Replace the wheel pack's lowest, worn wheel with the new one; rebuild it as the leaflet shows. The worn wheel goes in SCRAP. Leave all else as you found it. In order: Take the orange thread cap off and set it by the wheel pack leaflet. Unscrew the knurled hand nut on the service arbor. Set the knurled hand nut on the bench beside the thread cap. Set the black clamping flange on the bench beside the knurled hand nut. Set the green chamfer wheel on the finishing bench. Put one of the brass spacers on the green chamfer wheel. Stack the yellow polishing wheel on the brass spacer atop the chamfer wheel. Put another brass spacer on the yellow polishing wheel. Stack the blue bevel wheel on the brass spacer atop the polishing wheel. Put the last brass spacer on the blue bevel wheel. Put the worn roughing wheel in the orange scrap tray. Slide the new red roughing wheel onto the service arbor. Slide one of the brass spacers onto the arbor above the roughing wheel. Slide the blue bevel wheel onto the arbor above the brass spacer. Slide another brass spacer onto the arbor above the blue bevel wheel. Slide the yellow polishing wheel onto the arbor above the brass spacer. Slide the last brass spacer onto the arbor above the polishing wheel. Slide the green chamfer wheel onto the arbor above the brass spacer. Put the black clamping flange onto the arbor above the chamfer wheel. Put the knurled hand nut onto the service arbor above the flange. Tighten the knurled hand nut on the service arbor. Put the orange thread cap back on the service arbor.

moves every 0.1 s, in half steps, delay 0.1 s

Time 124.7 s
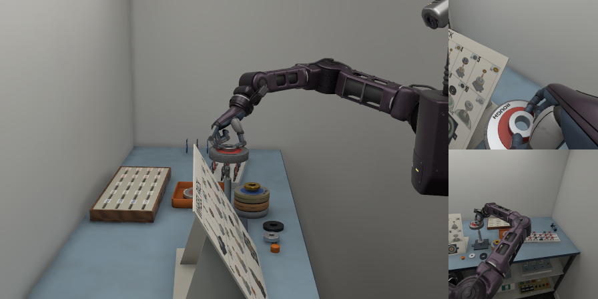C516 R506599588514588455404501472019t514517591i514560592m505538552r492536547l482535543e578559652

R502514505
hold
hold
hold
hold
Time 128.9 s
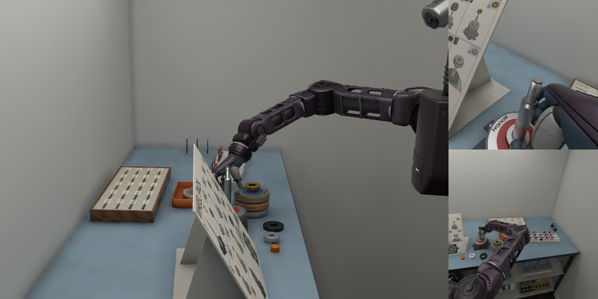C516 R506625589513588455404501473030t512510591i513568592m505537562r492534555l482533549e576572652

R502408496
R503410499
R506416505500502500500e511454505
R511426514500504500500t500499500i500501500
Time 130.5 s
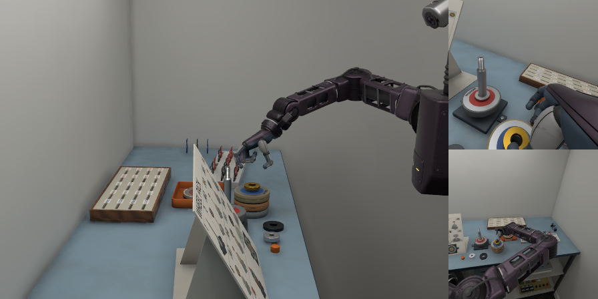C516 R524623621501588453400501500035t513506594i513573595m505537562r492533555l482532550e604568673

R501524498
hold
hold
hold
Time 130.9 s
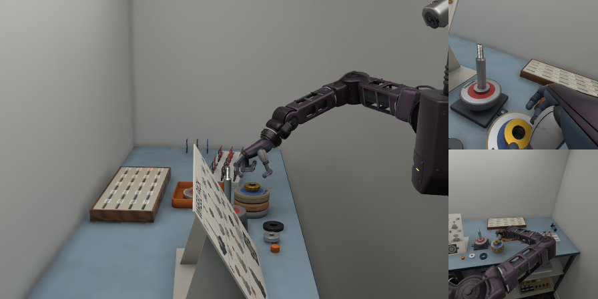C516 R524626621500588453400501500035t513506594i513573595m505537562r492533555l482532550e604569672

R502506496
R502516496
R502528496
R501534498e491506496
R501530498
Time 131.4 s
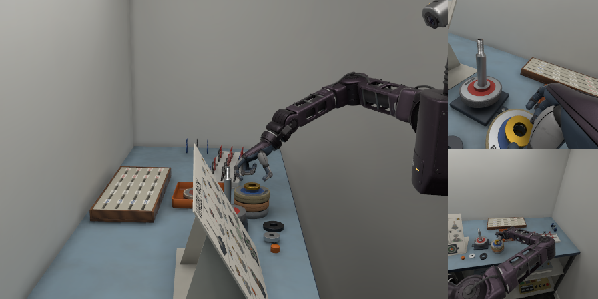C516 R524630621501588453400501500035t513506594i513573595m505537562r492533555l482532550e603571672

R501522498t500502498i500495497
Rt500504497
R501504498t500504497i500495498
Rt500504498i500497499
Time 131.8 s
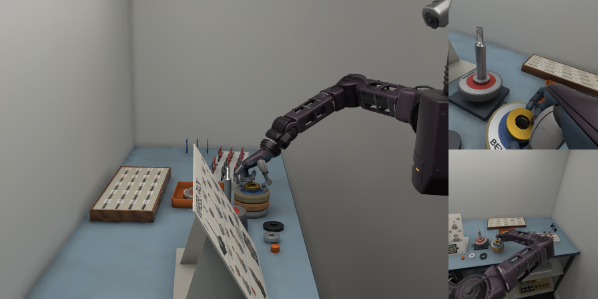C516 R524633621501588453400501500030t513509592i513568592m505537562r492533555l482532550e602571672

R502500496t500504499i501495499
R502500496t501505500i501495500
Rt500503500i500500501
Ri500498500m500500499
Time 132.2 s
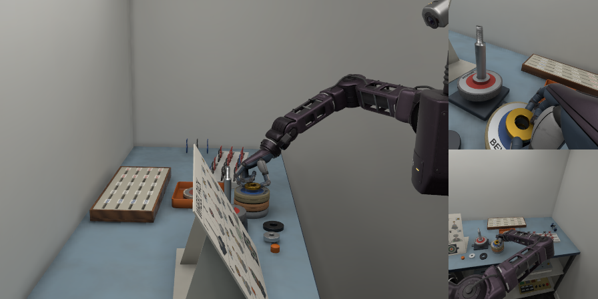C516 R524634621500588453400501500025t513514591i513565592m505537561r492534555l482533549e602572672

Rt500506499i501494498m500500497r500500498l501501498
Rt500508499i501490497
Ri501491497m500500497r500500497
Rt501509498i501491497m500500497l500500498
R501492498r500500498
R501478498m500500497r500500498l500500498
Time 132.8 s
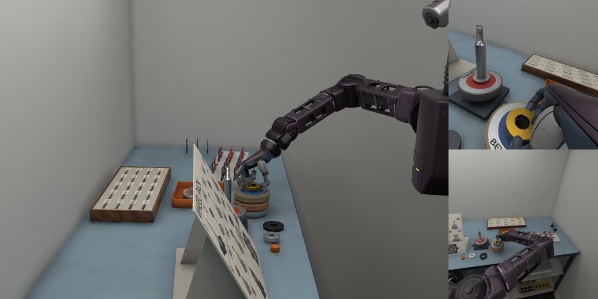C516 R524634621501588453400501500024t513514591i513564591m505537557r492533552l482533546e602571672

R501454498r500500498l500501498
R502426496
R500404491m500500498r500500498l500501498
R493390481503496499500
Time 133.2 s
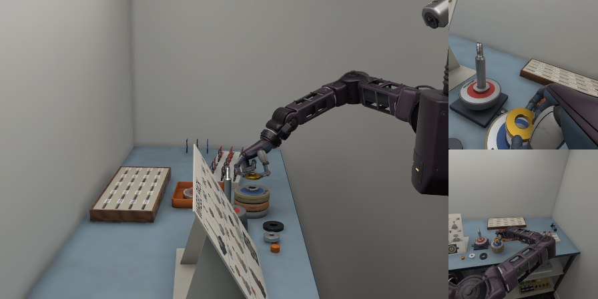C516 R524622621500588453400501500024t513514591i513564591m505537555r492533550l482534544e604568672

R483400461503492499500
R468420436500484500500m500501498r499501499l500501499e452464471
R453450416500480500500e430472456
R446478404500476500500e414482442
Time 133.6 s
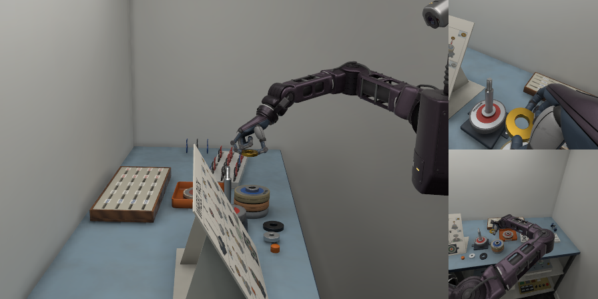C516 R518606611505588454400501491024t513514591i513564591m505538553r492534548l482535543e596561668

R445498399500476500500
R446504402500476500500r500501499
R457506418500480500500
R471504440499486502500
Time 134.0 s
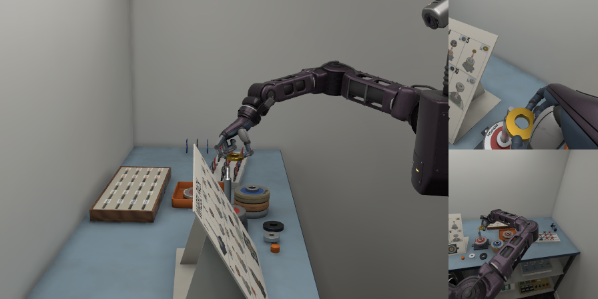C516 R508606593513589455403502476024t513514591i513564591m505538552r491535547l482536543e581561655

R486502465499492502500
R494500484
hold
hold
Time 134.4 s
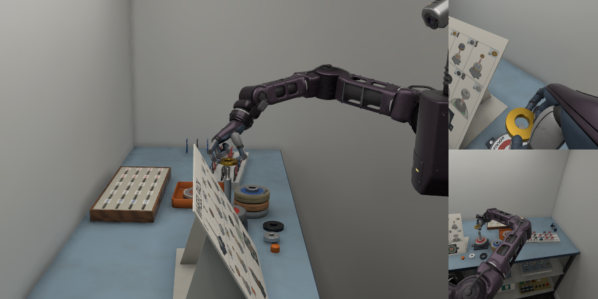C516 R506607589514588455404501472024t513514591i513564591m505538552r491535547l482536543e578563652

hold
R500510500
R500524500
R500538500
R502544501
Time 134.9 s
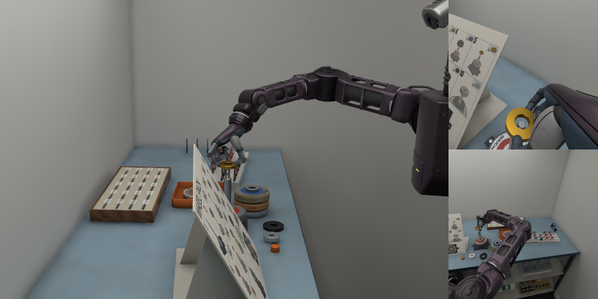C516 R506611589514588455404501472024t513514591i513564591m505538552r491535547l482536543e577565652

R503548499e499520502
R503552499e496518498
R502562496
R502572496
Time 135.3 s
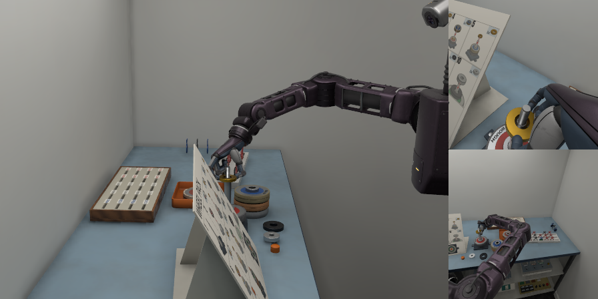C516 R506621589514588455404501473024t514514591i513564591m505538552r491535547l482536543e576569652

R501574498
R503570499
R503552499
R504532497t500506499i501493499r500501500
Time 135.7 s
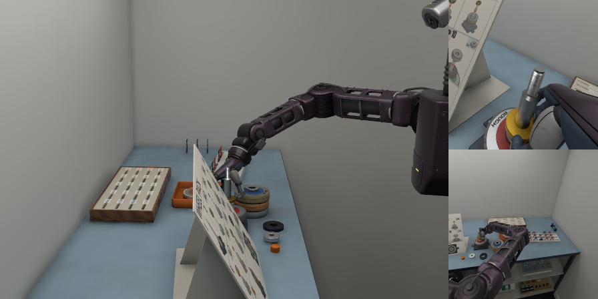C516 R506634589514588455404501472024t514514591i513564591m505538552r491535547l482536543e576577651

R501516498t500502500i500497500
Rt500499500i500501500r500499500
Rt499497500i500503499r500499500
Rt499495501i499505500
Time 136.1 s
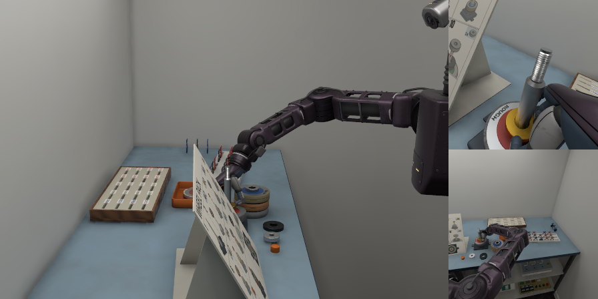C516 R506636589514588455404501473028t513512591i513567591m505538552r492535547l482536543e575579650

Rt499492504i499507504m500499504r500500503l500498502
Rt500495503m500498506r500499503l500499502
Ri500502502m500499507r500499506l500499504
Rm500500505l500499502
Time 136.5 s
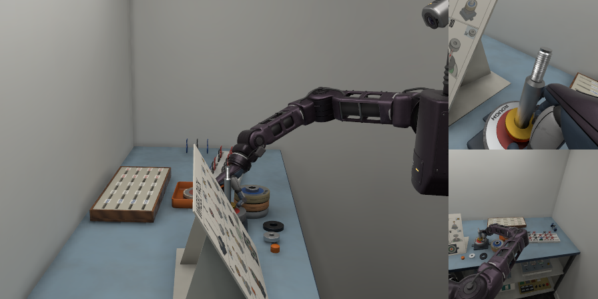C516 R506636589514588455404501473036t513506594i512573595m505536558r492534551l482534545e575579650

Rm500501504l501498503
R502492496r500500502l501499503
R502480496l501500503
R504458497m500500501r500500501
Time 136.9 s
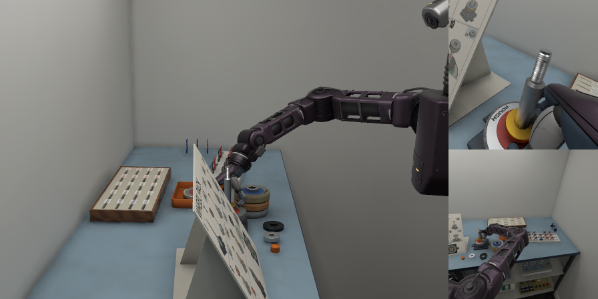C516 R506635589514588455404501473036t513506594i512572595m505537562r492533555l482533549e575578651

R503436499r500500501l500500501e505462509
R503418499e507450508
R502410496
R502408496
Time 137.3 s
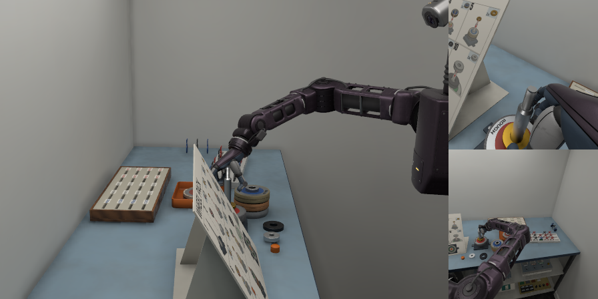C516 R506621589513588455404501473036t513506594i512572595m505537562r492533555l482533550e577570652

R502406496
R505412503500502500500t500500499
R510424511500504500500
R521444532500508500500t500502501i500498500e532466526
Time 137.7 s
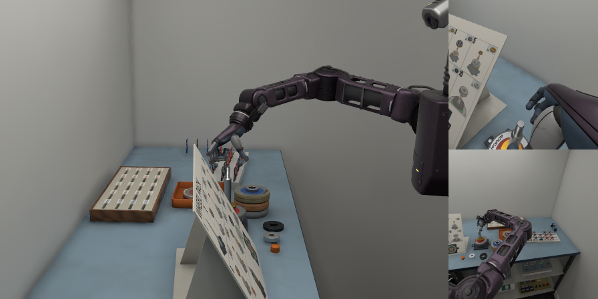C516 R506605590513588455403501474036t513506593i512572595m505537562r492533555l482533550e579562653

R536468556500514500500t500505500i501494499m500500499r500500499l500500499
R549486580500520500500t500503498i500498498m499500500r500501500l500500501
R556496592500522500500t500502500i500499500m500500499l501500500
R558508593500524500500t500499499i500500498m500500501r500500501l500500501
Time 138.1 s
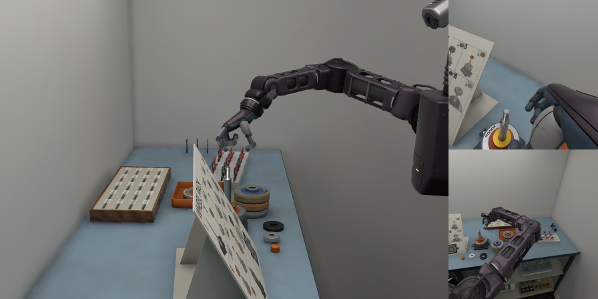C516 R514601604507588454401500485030t513510593i513569593m505537562r492534555l482533550e591559663

R555528590501524498500t500500499i500500499m501500500e585514555
R547554575501520498500t500503499i501497499m500500499r500500498l500500499e569520541
R535578554500514500500t500500499i500501500m500499500r500500499l500500499e548532529
R521594532500508500500t500503499i500497499m500500499r500500499e520534514
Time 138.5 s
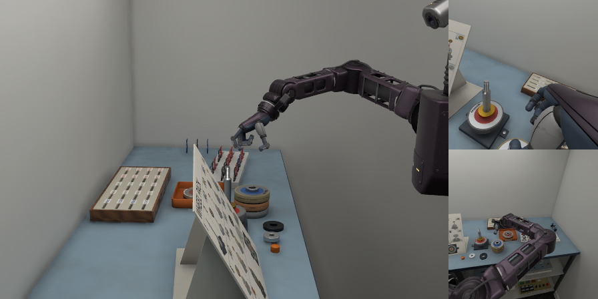C516 R523612620501588453400500500029t513511592i513568592m505536562r492534555l482533550e604563672

R509600513t500500499i500500499m500500501r500500501l500500501
R502586501t500500499
R502562496
R501534498
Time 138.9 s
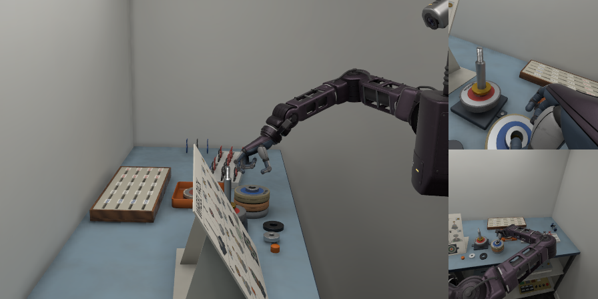C516 R524626621501588453400501500028t513511591i513567591m505537562r492534555l482533550e603569672

hold
R501502498
hold
hold
R502508496
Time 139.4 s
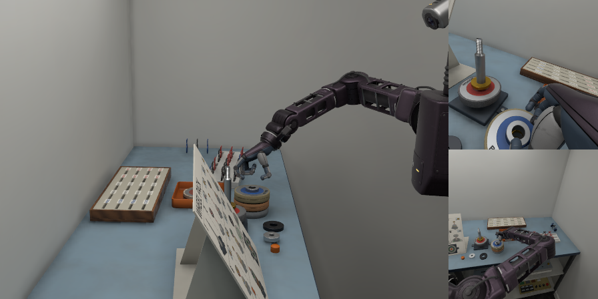C516 R524628621500588453400501501028t513511591i513567591m505537562r492534555l482533550e603569672

R502518496
R502530496
R502534496
R502530496
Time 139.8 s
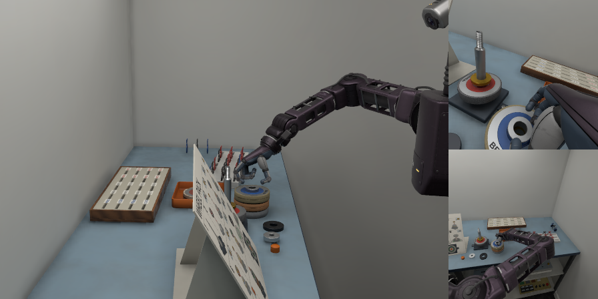C516 R524633621500588453400501501028t513511591i513567591m505537563r492534555l482533550e602571672

R501522498t500504500i500495500
R501510498t500505500
R501506498i501495500
Rt500503500i500495500
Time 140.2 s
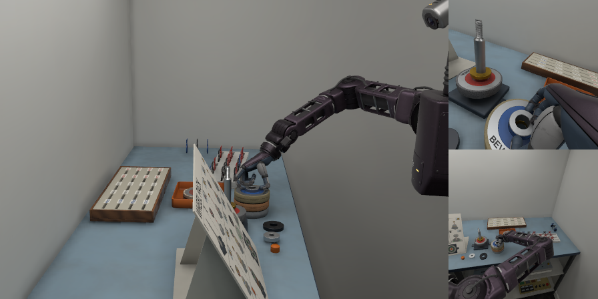C516 R524636621500588453400500501021t514516591i514562591m505537562r492534555l482533550e601573671

Ri500497500
Rt500502500i500501500
R504502497t499500499i500498499
Rt500505499i501492498m500500498r500500498l500500498
Rt500510497i502487495m500500497l501500498
Rt501511497i502486495r500500497
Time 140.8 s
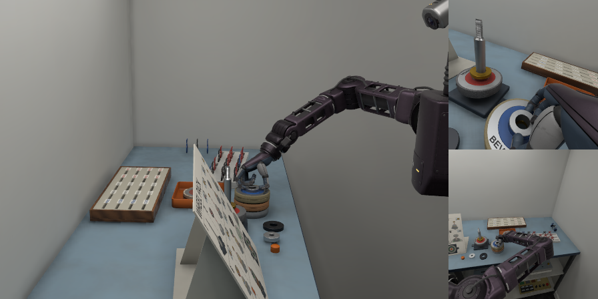C516 R524636621500588453400501501019t514517590i514560591m505537560r492534554l482533549e601573671

Rt501513497i503485495m500500497l501500498
Rr500500498
Rm500500497r500500498l500500498
Rr500500498l500500498
R502494496
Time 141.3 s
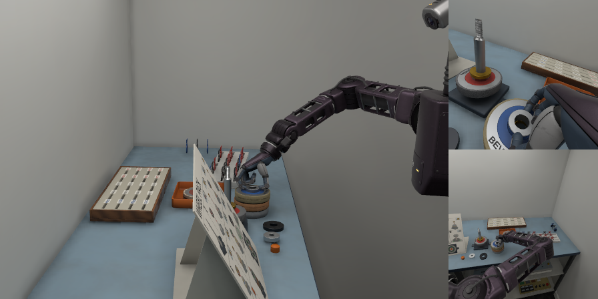C516 R524636621500588453400501501018t514517591i515560592m505537557r492534551l482533546e602573672

R502484496m500500498r500500498l500500498
R502460496t501511497i501487495m500500498r500500498
R500430496t501510497i501489495m500500498l500501498
R500406496t501511496i501488494m500501498r500501498e517462506
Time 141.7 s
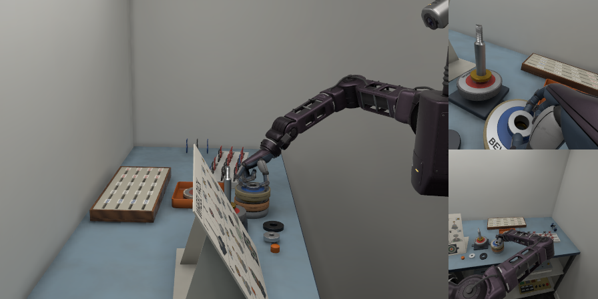C516 R524628621500588453400501501018t514517591i515560592m505537554r492534549l482533544e603571672

R502390496t502513495i502486493e514454502
R496388489500498500500l500501499
R489390473500494500500r499501499
R476408451500488500500
